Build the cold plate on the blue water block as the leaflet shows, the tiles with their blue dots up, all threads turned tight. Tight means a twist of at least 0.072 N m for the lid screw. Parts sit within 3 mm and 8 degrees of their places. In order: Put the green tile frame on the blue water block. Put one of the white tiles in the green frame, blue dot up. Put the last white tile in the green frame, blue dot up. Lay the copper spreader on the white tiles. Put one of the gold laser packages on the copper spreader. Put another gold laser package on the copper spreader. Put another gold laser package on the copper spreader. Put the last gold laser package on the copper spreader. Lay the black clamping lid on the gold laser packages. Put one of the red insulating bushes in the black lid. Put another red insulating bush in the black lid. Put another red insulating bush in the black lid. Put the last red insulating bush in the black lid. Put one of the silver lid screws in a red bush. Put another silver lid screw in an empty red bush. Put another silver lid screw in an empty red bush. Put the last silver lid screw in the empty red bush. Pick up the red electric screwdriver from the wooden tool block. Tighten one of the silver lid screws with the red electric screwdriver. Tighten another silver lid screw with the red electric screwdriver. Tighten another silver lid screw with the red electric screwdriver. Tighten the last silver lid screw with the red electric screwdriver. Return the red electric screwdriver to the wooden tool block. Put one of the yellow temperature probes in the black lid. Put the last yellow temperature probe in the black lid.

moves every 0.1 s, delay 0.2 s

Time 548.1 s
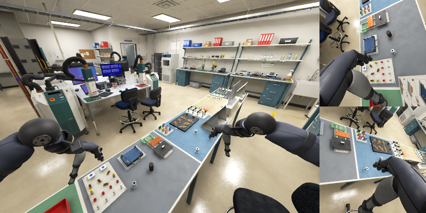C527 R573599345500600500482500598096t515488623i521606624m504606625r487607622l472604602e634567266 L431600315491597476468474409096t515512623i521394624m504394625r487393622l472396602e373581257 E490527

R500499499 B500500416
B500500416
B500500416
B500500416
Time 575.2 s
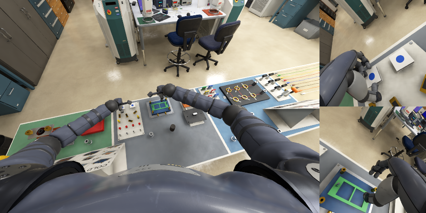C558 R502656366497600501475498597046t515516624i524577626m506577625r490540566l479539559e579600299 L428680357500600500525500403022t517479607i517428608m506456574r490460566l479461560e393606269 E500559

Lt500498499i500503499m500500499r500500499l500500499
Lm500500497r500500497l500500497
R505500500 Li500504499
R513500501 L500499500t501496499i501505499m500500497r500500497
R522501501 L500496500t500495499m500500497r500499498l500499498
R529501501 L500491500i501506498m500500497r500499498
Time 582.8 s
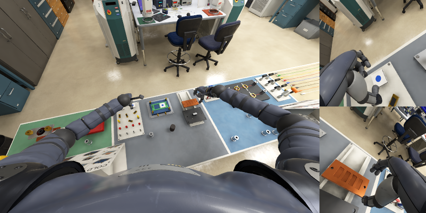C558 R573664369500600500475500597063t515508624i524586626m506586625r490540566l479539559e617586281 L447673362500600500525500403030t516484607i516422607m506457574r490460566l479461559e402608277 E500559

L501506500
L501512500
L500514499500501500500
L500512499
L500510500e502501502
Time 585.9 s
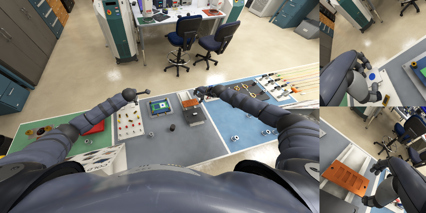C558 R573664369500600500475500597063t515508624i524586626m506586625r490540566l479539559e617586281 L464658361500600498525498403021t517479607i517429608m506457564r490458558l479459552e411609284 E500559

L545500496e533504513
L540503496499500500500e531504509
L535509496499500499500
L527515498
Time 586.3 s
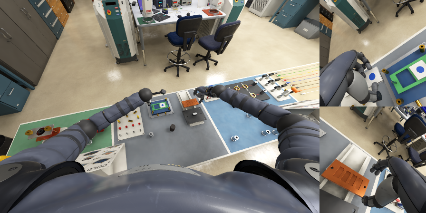C558 R573664369500600500475500597063t515508624i524586626m506586625r490540566l479539559e617586281 L485659359500600497525497403022t517479607i517429608m506456563r490458556l478459552e426611289 E500559

L517521498
L509522499
L504520499
L501517499
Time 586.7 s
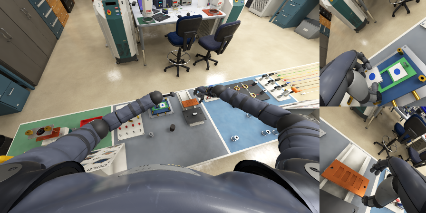C558 R573664369500600500475500597063t515508624i524586626m506586625r490540566l479539559e616586281 L495666358501600496525496403022t517479607i517429608m506456563r490458556l478459552e434613289 E500559

L500514499
L500509500
hold
hold
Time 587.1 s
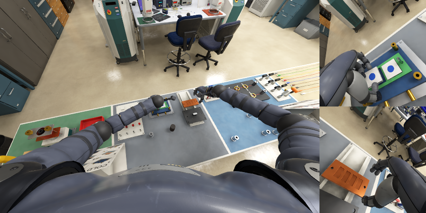C558 R573664369500600500475500597063t515508624i524586626m506586625r490540566l479539559e617586281 L496673357501600496525496403022t517479607i517429608m506456563r490458556l478459552e436615287 E500559

hold
hold
L500500500500500497500
L500501499501501494500
L499502499502501493500
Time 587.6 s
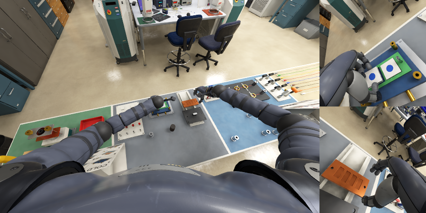C558 R573664369500600500475500597063t515508624i524586626m506586625r490540566l479539559e617586281 L496674358502600496525496403022t517479607i517429608m506456563r490458556l478459552e435615287 E500559

L498502499502500493500
L499501499
L500502500
L500503500
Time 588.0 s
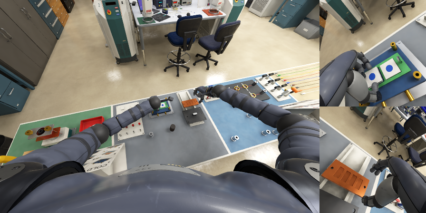C558 R573664369500600500475500597063t515508624i524586626m506586625r490540566l479539559e617586281 L496674357511599499524496403022t517479607i517429608m506456563r490458556l478459552e432616285 E500559

L501502500
L501501501e499498503
L501501502
L500501501502501499500
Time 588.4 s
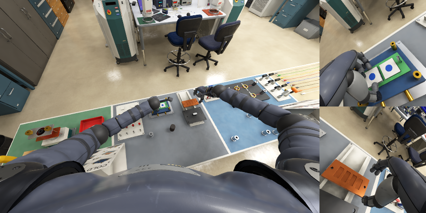C558 R573664369500600500475500597063t515508624i524586626m506586625r490540566l479539559e617586281 L496675357511599499524496403022t517479607i517429608m506456563r490458556l478459552e432616285 E500559

L500501500503501499500
L500502499503500499500
L499504499503500498500
hold
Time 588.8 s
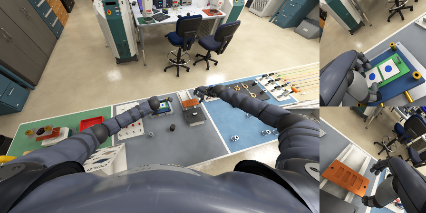C558 R573664369500600500475500597063t515508624i524586626m506586625r490540566l479539559e617586281 L496675358512599501523498403022t517479607i517429608m506456563r490457556l478459552e431616285 E500559

L499504498
hold
hold
L499501498
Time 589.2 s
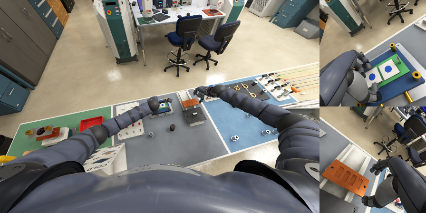C558 R573664369500600500475500597063t515508624i524586626m506586625r490540566l479539559e617586281 L496675358513599503522500403022t516479607i517429608m506456563r490457556l478459551e430616284 E500559

L499498498
L499496499
L499494499501499500500
hold
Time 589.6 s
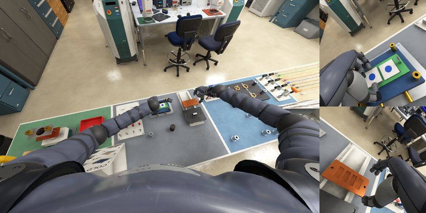C558 R573664369500600500475500597063t515508624i524586626m506586625r490540566l479539559e617586281 L496675358513599503522500403022t516479607i517429608m506456563r490457556l478459552e430616284 E500559

L500498500
hold
hold
L500502500498500499500
L500504499496500498500
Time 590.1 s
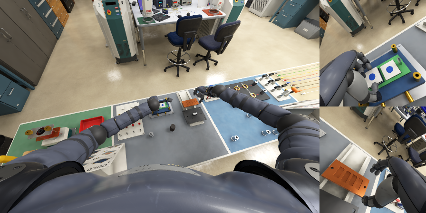C558 R573664369500600500475500597063t515508624i524586626m506586625r490540566l479539559e617586281 L496673358513599504523501403022t516479607i517429608m506456563r490457556l478459552e430616284 E500559

L500504499
L500503500
L501502501
L501501502
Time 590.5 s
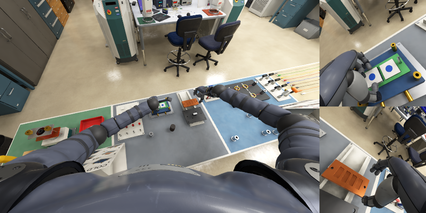C558 R573664369500600500475500597063t515508624i524586626m506586625r490540566l479539559e617586281 L496675358515599500523497403022t516479607i517429608m506456563r490457556l478459552e430616284 E500559

L501502501501500499500
L500502500503500499500
L499503499503500499500
L499505498503500498500
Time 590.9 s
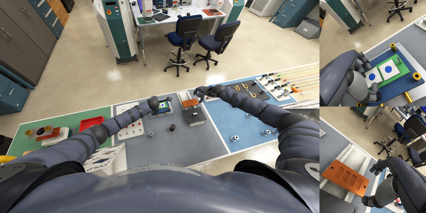C558 R573664369500600500475500597063t515508624i524586626m506586625r490540566l479539559e617586281 L496675358515599501523498403022t516479607i517429608m506456563r490457556l478459551e430616284 E500559

hold
hold
L498502499
L498499499
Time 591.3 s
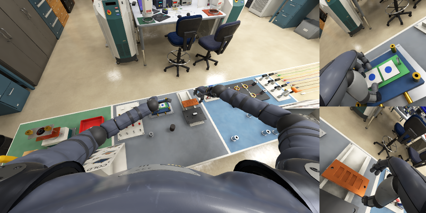C558 R573664369500600500475500597063t515508624i524586626m506586625r490540566l479539559e617586281 L496675358516599504522501403022t516479607i517430608m506456563r490457556l478459551e430617283 E500559

L499497499
L499495499
L499495499
hold
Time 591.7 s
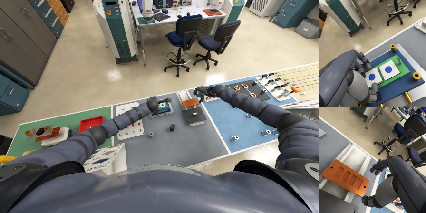C558 R573664369500600500475500597063t515508624i524586626m506586625r490540566l479539559e617586281 L496674358517598504523500403022t516479607i517429608m506456563r490457556l478459552e429617283 E500559

hold
hold
L500502500498500500500
L499503499496501499500
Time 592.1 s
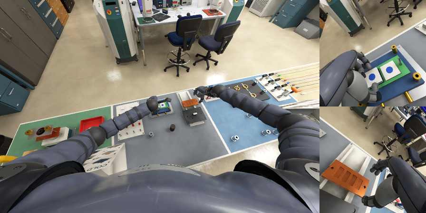C558 R573664369500600500475500597063t515508624i524586626m506586625r490540566l479539559e617586281 L496673358517598505523501403022t516479607i517429608m506456563r490457556l478459552e429617283 E500559

L499503500
L499502500
L501502501
L502502502
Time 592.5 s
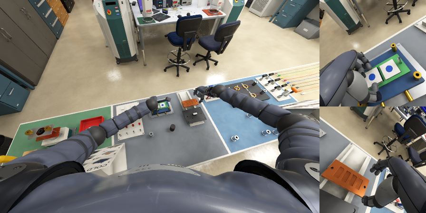C558 R573664369500600500475500597063t515508624i524586626m506586625r490540566l479539559e617586281 L496675358518598501522497403022t516479607i517429608m506456563r490457556l478459552e429617283 E500559

L501502501501500500500
L500502500503500499500
L499503499504500498500
L499505498
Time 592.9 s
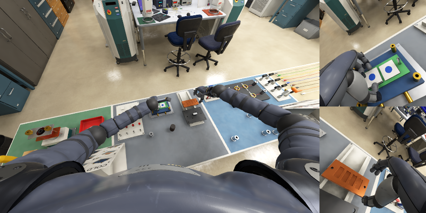C558 R573664369500600500475500597063t515508624i524586626m506586625r490540566l479539559e617586281 L496675358518598503522499402022t516479607i517430608m506456563r490457556l478459551e429617283 E500559

L499506498502499499500e498500498
hold
hold
hold
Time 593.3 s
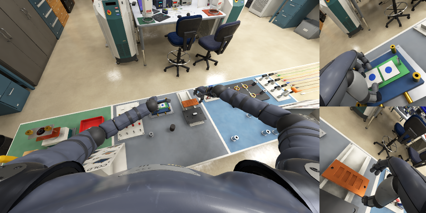C558 R573664369500600500475500597063t515508624i524586626m506586625r490540566l479539559e617586281 L496675359519598506521501402022t516480607i517430608m506456563r490456555l478459551e428617283 E500559

L499503498
L499500498
L499497499
L499496499
L499496499
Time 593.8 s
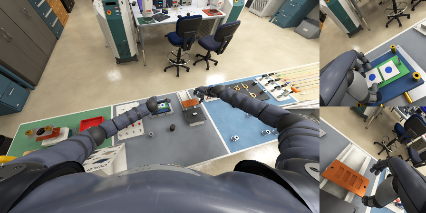C558 R573664369500600500475500597063t515508624i524586626m506586625r490540566l479539559e616586281 L496675358519598505522501402022t516479607i517430608m506456563r490457556l478459552e428617282 E500559

hold
hold
hold
L500502500499501498500
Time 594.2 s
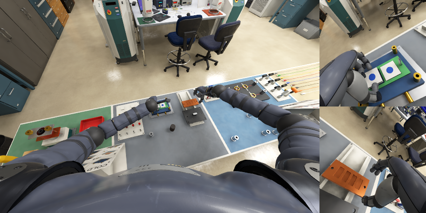C558 R573664369500600500475500597063t515508624i524586626m506586625r490540566l479539559e617586281 L496674358520598506522501403022t516479607i517430608m506456563r490457556l478459552e427617282 E500559

L499504499498501496500
L498504499498501497500
L499503499
L500503501
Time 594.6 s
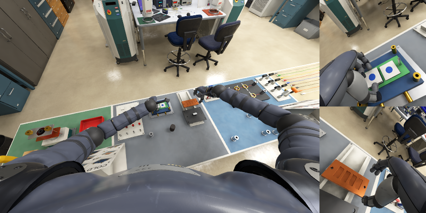C558 R573664369500600500475500597063t515508624i524586626m506586625r490540566l479539559e617586281 L496674358523597504521499402022t516479607i517429608m506456563r490457556l478459552e426617282 E500559

L502503502
L502503501501500499500
L501504499503500498500
L499505498503500498500
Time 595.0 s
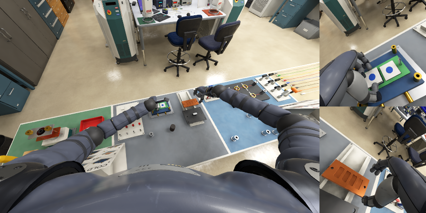C558 R573664369500600500475500597063t515508624i524586626m506586625r490540566l479539559e617586281 L496675359523597503521498402022t516479607i517429608m506456563r490457555l478459551e427617282 E500559

L499506497503500499500
L499507497
hold
L499507496500499499500
